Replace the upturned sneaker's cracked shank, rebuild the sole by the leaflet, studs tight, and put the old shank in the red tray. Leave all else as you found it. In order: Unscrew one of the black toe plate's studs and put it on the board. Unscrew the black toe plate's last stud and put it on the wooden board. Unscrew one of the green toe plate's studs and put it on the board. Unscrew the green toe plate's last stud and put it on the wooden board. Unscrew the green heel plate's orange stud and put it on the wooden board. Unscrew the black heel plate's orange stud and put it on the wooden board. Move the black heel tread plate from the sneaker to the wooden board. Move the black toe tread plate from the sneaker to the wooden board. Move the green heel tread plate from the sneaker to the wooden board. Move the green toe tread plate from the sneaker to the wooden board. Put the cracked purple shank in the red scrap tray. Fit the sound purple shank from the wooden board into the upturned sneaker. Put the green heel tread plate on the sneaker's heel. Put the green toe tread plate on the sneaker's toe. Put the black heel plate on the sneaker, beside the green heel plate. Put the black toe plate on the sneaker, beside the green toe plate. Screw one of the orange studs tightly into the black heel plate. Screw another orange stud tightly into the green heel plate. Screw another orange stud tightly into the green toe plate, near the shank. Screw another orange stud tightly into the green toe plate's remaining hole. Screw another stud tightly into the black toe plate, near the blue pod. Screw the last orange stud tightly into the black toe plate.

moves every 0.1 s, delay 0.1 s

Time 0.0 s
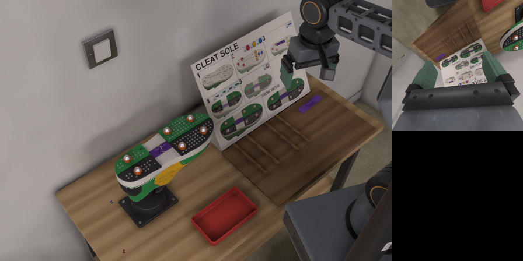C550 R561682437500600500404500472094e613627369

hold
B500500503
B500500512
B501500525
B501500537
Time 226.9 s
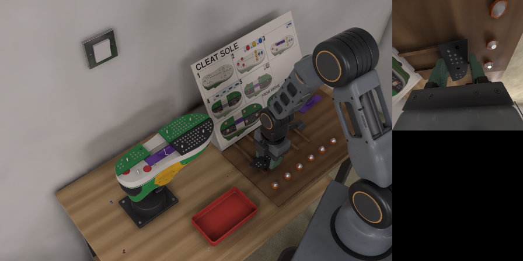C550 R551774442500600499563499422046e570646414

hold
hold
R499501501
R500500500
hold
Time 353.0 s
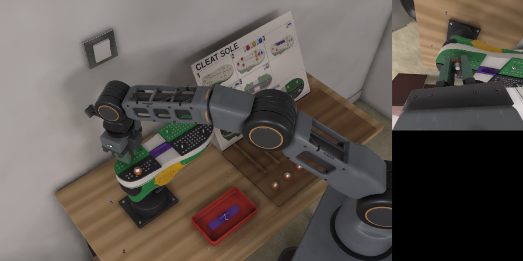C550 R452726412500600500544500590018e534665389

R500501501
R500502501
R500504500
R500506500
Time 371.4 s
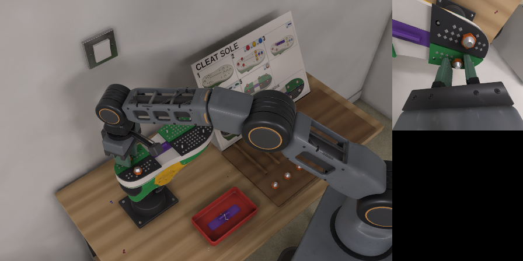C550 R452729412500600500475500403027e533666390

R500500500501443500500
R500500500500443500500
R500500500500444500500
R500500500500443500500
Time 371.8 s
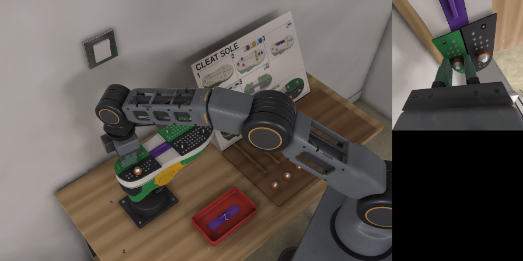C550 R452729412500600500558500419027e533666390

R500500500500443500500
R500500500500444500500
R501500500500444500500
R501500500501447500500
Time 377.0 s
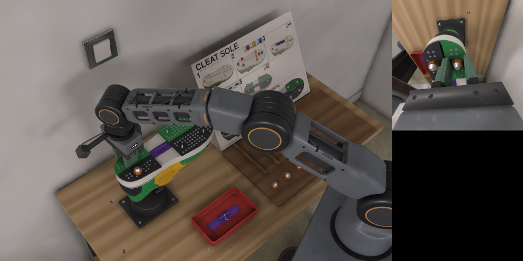C550 R452729412500600500423500563027e533666390

R500500500500446500500
R500500500500445500500
R501500501500446500500
R501500501500446500500
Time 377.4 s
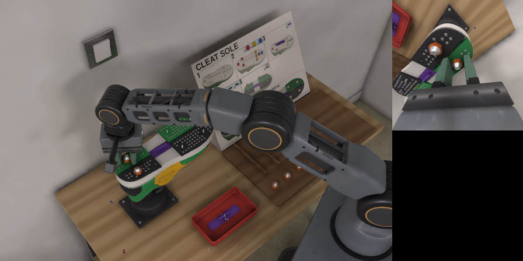C550 R452729412500600500401500484027e533666389

R500500500500446500500
R500500500500446500500
R500500500500445500500
R500499500500446500500
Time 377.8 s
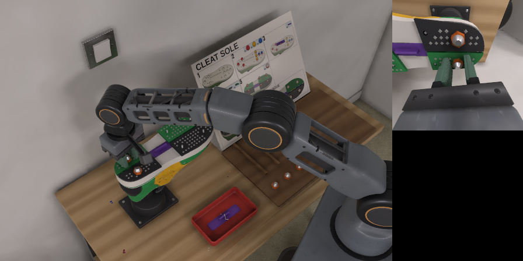C550 R452729412500600500445500416027e533666390

R500499500500446500500
R500500500500445500500
R500500500501445500500
R500500500501446500500
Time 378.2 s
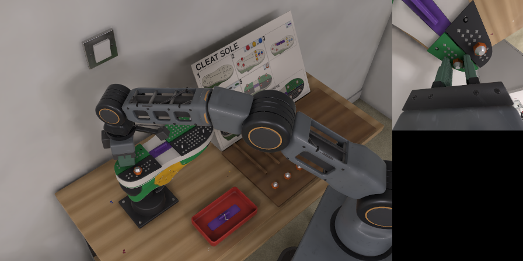C550 R452729412500600500526500403027e533666390

R500500500500450500473
R500500500500469500500
R500500500500490500500
hold
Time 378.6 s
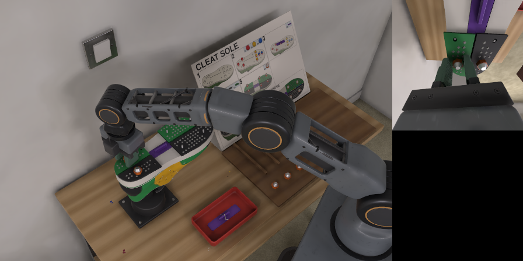C550 R452729412500600500581500441027e533666390

R500500500500500500500
hold
R500500500500504500500
R500500500500524500500
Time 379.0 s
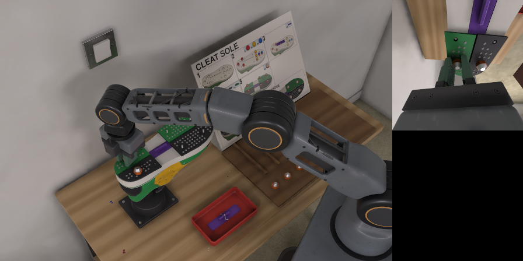C550 R452729412500600500582500442018e533666390

R500500500500545500500
R500500500500554500500
R500500500500556500500
R500500500500556500500
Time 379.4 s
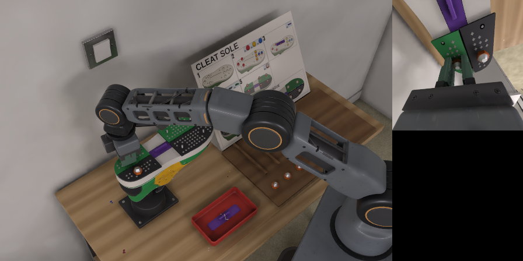C550 R452729412500600500537500407018e533666390

R500500500500555500500
R500500500500556500500
R500500500500556500500
R500500500500556500500
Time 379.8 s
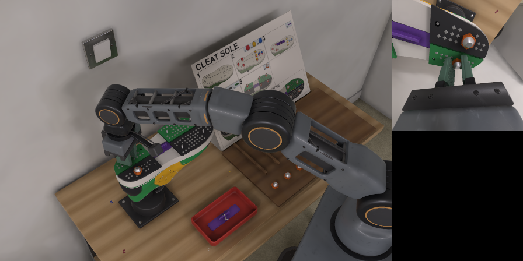C550 R452729412500600500454500411018e533666390

R500500500500556501500
R500500500500556501500
R500500500500556500500
R500500500500556500500
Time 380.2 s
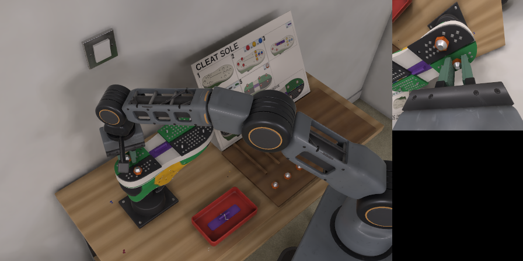C550 R452729412500600500403500477018e533666389

R500500500500556500500
R500500500500556501500
R500500500500555501500
R500500500500555501500
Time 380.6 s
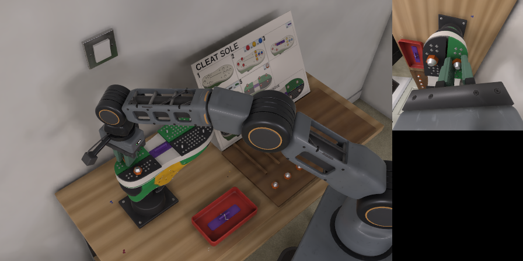C550 R452729412500600500419500559018e533666389

R500500500499552501500
R500500500500533500500
R499500500500512500500
hold
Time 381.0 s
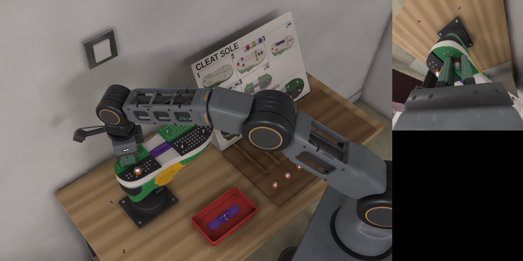C550 R452729412500600500476500597018e533666390

hold
R500500500500500500512
hold
hold
hold
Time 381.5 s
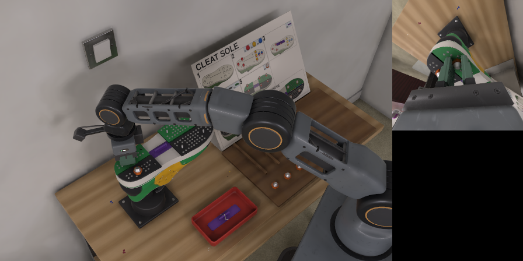C550 R452729412500600500477500597019e533666390

hold
hold
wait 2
R500489500500493500500
R504478501500484500500
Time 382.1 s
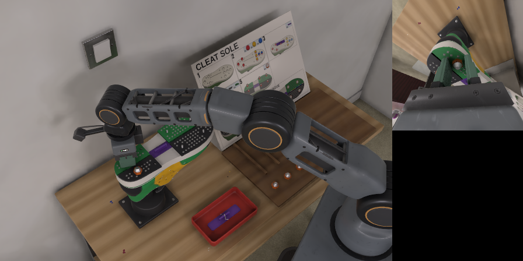C550 R452729412500600500476500597030e533666389

R520477503500474500500
R539484506500466500500
R553491509500463500500
R559497510500462500500
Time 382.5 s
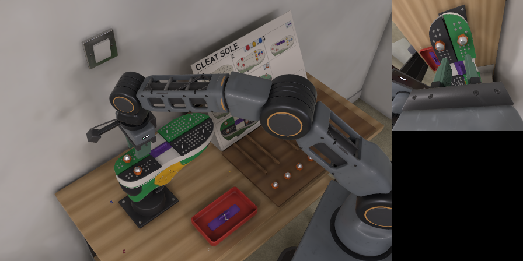C550 R464720414500600500437500578030e541655389

R562500510500461500500
R563500510500461499500
R563500510500461499500
R563501510500460499500
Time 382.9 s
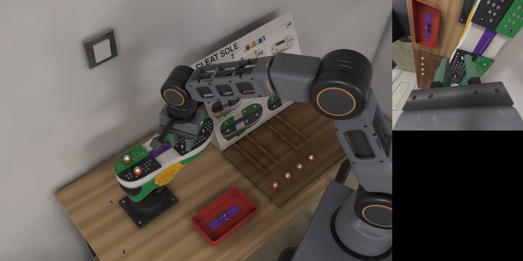C550 R492720418499600500404499529030e561638387

R563502510501460499500
R562505511501460499503
R560510513500460499500
R559515515500459499500
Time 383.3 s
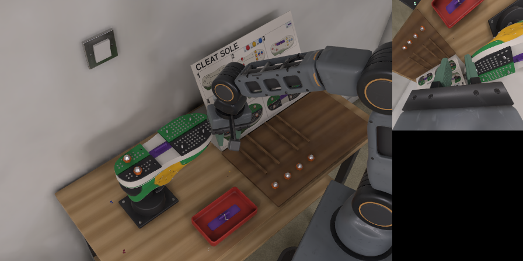C550 R519721422499600500405499468030e580630382

R557521517500458499500
R554526518501458499500
R551532520501458499500
R548536521501459499500
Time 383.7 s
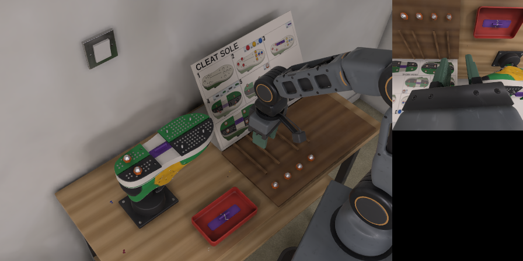C550 R544731429499600500443499418033e590628380

R545540522500460499500
R543542522501461499500
R542542522501461499500
R543542522501461499500
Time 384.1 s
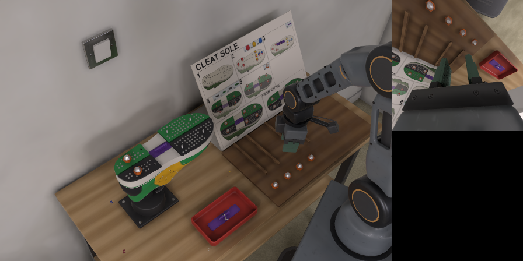C550 R564749438499600500501500400033e588630390

R541541522501463499500
R538538520501465499500
R530530516501473499500
R521520511501482500500
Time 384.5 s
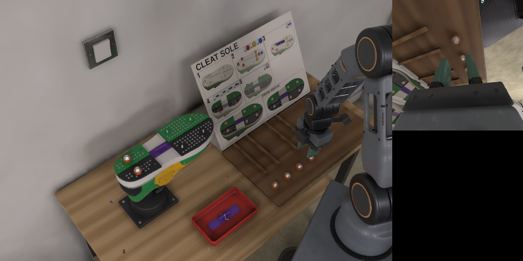C550 R581766446500600499553500415033e589638409

R511510506501490500500
R503503503500497499500
R500501501
hold
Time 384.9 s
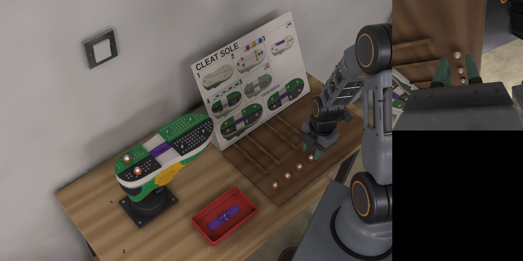C550 R585770448500600500564500423033e591641416

R500502500
R500511501
R499520501
R500520500
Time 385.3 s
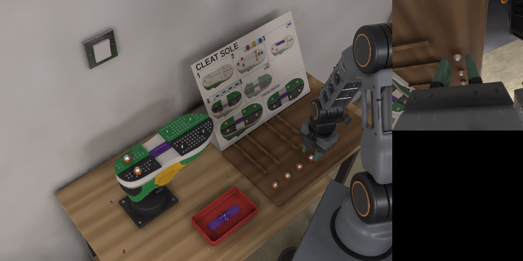C550 R585773448500600500563500423033e590643418

R500515500
R500508500
hold
hold
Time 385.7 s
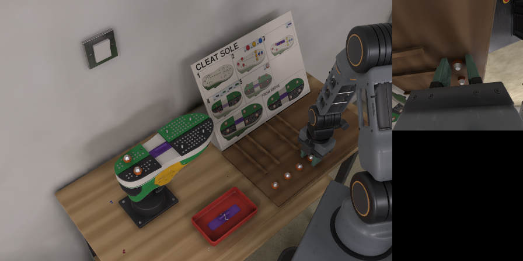C550 R585779448500600500563500423033e589647423

R500499500500500500467
R500500500
hold
hold
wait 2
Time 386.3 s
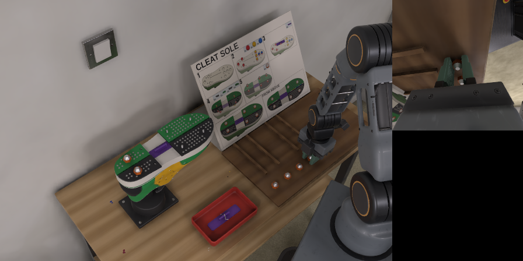C550 R585779448500600500563500423018e589647423

hold
hold
R500487500500496500500
R497474499500491500500
R485465494500485500500
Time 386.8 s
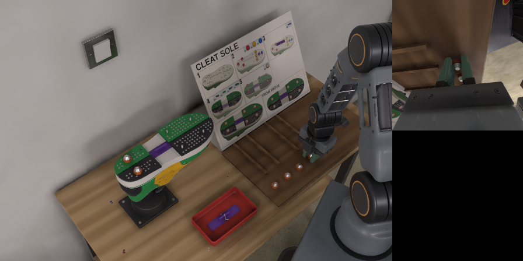C550 R585775448500600500567500426018e590646421

R472460491500481500500
R462457488500479500500
R456456485500477500500
R454456484499477501500
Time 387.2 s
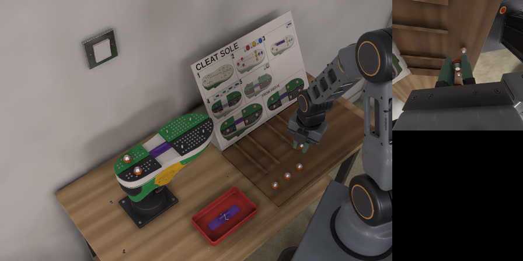C550 R572757444501600501585500448018e587635404

R454456485499477501500
R453456485499477500500
R451458485499476500500
R448461487499476501500
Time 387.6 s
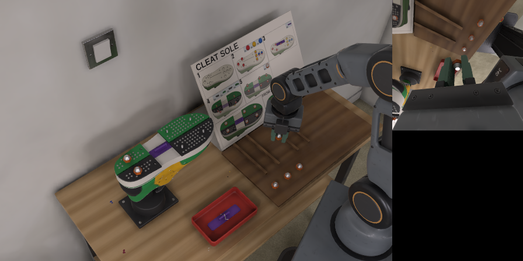C550 R551737438501600501598499481018e587630388

R445465489499476501500
R441471491499475500500
R438477494500475500500
R436484497500475501500
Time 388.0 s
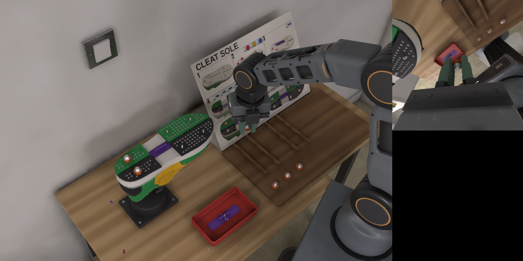C550 R526723433501600500598499519018e583630385

R435490500499475501500
R434496502499476500500
R433500503500476501500
R435503503500477501500
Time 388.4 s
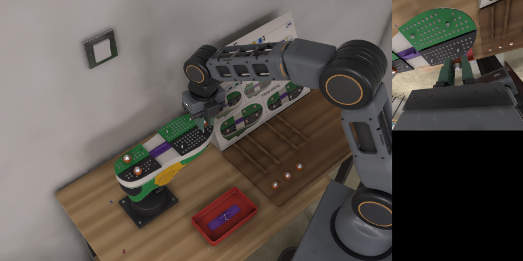C550 R498719434501600500584500554018e567636391

R442506503500478501500
R463515502500482501500
R484521501500487501500
R495515501
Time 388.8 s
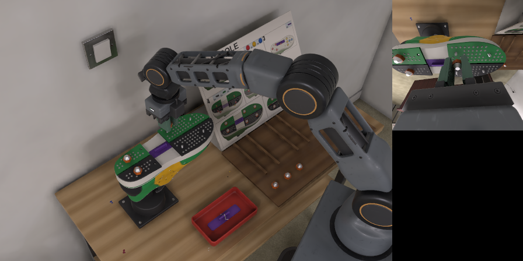C550 R478723435500600500565500576018e550649397

R498506501500498500500
hold
R500500500
hold
R500502500
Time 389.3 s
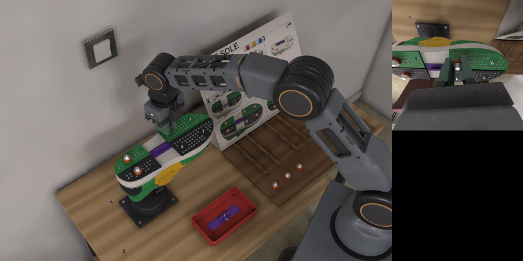C550 R477726435500600500562500579018e549651397

R500504500
R500506500
R500506500
R501504500
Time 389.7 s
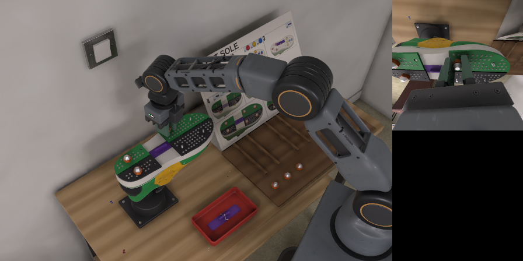C550 R477728435500600500562500579018e548651398

hold
R500500500
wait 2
R500501500
R500502500500504500500
R500502500500524500500
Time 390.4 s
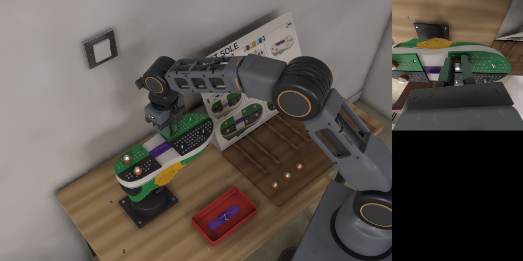C550 R477728435500600500562500578018e548651398

R500502500500544500500
R500502500500553500500
R500502500500555500500
R500502500500555500500
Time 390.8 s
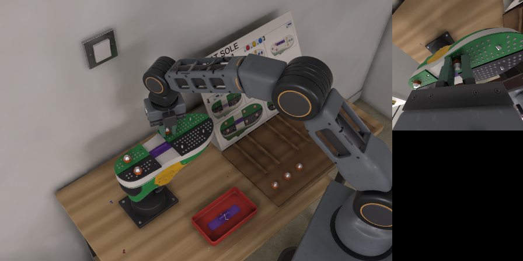C550 R477728435500600500597500524018e548651398

R500502500500556500500
R500502500500556500500
R500502500499555500500
R500502500499555500500
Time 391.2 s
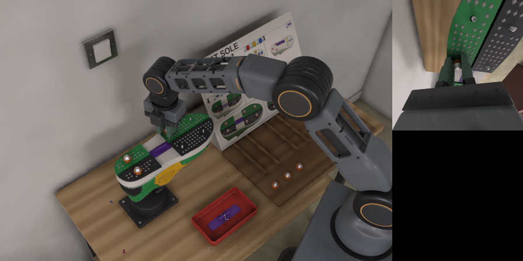C550 R477728435500600500582500443018e548651398

R500502500500556500500
R500502500500556500500
R500502500499556500500
R500502500499555500500
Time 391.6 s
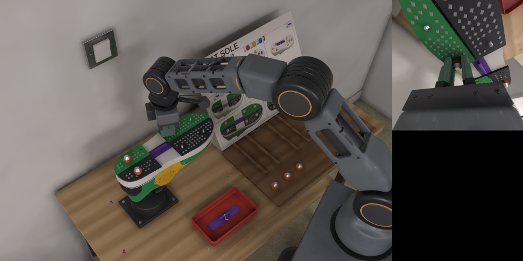C550 R477728435500600500512500401018e548651397

R500502500499555500500
R500502500499556500500
R500502500499556500500
R500502500500555500500
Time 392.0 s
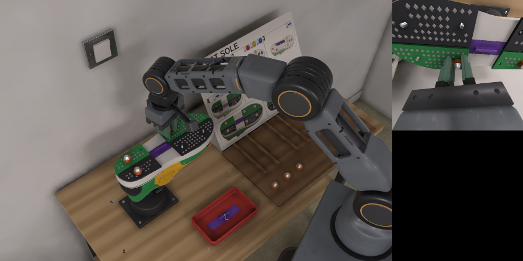C550 R477729435500600500433500426018e548651398

R500502500500555500500
R500502500499556501500
R500502501499556501500
R500502501500556500500
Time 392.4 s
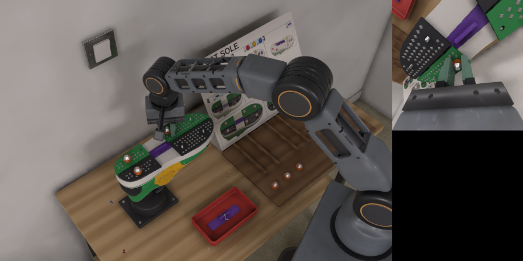C550 R477729435500600500400500500018e548651398

R500502501500555500500
R500502500499555500500
R500502500500556500500
R500502500500556500500
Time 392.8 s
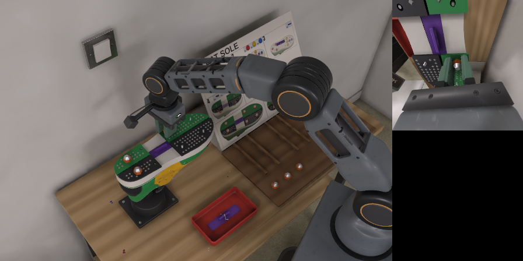C550 R477729435500600500434500575018e548651398

R500502500500556500500
R500502500500555500500
R500502500500551500510
R500502500500532500509
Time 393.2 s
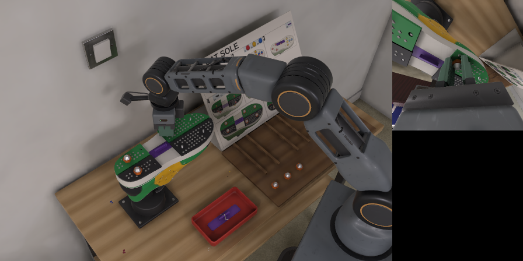C550 R477729435500600500511500599018e548651398

R500502500500512500500
hold
hold
hold
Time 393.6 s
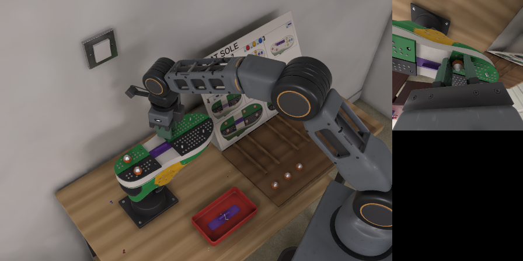C550 R477729435500600500530500595027e548651398

R500499501500496500500
R500499501500475500500
R500500500500454500500
R500500500500445500500
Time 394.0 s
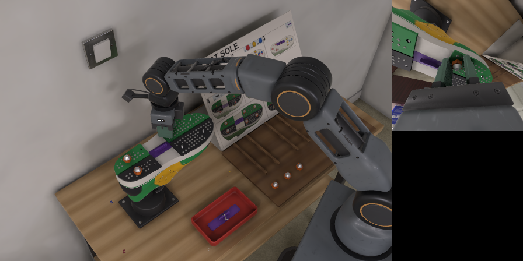C550 R477729435500600500504500600027e548651398

R500500500500444500500
R500500500500443500500
R500499500500443500500
R500499500500444500500
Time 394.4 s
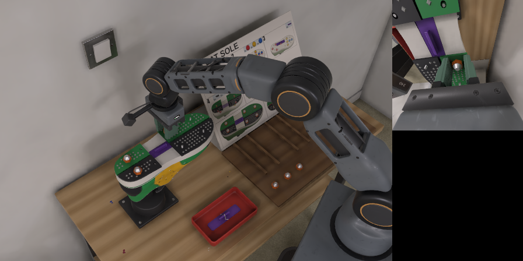C550 R477729435500600500427500568027e548651398

R500500500500443500500
R500500500500443500500
R500500500500444500500
R500500500500444500500
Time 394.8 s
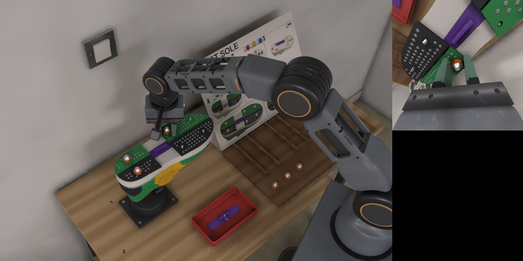C550 R477729435500600500401500487027e548651398

R500500500500443500500
R500499500500443500500
R500499500500444500500
R500500500500444500500
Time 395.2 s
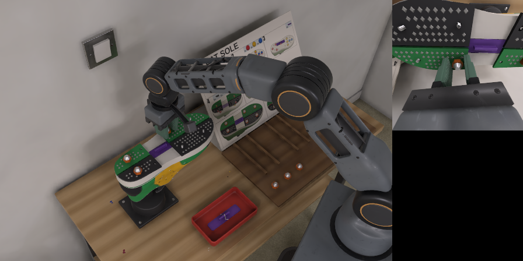C550 R477729435500600500446500416027e548651398

R500500500500443500500
R500500500500443500500
R500500500501444500500
R500500500501444500500
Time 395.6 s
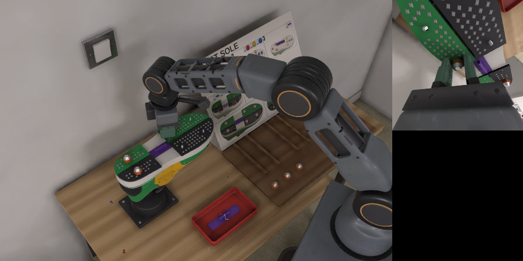C550 R477729435500600500530500404027e548651398

R500499500500443500500
R500499500500443500500
R500500500500443500500
R500500500500444500500
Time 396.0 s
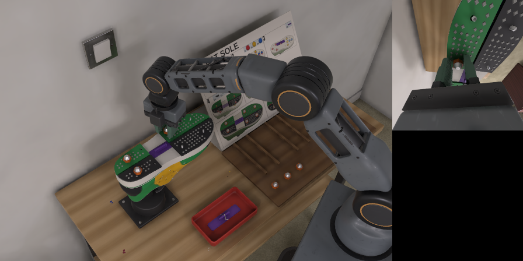C550 R477728435500600500592500461027e548651398

R500500500500448500500
R501500500500467500500
hold
hold
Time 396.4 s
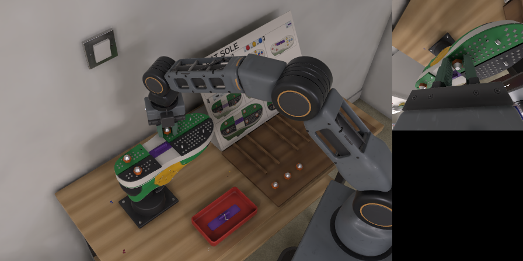C550 R477728435500600500598500522027e548651398

hold
R500500500500500500473
hold
hold
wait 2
